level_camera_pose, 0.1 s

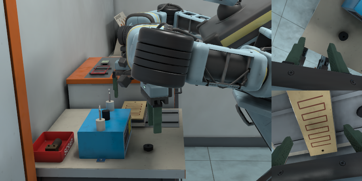R -26 396 1349, 0 100 0, -100 0 9, 106. L 37 376 980, 0 100 1, -21 -1 98, 47. Base. Camera 1290, -1 27 96, 100 4 0
R494599587500600500400500509106 L509594495500600501479499598047 B500500500

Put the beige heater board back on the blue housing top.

R494607587
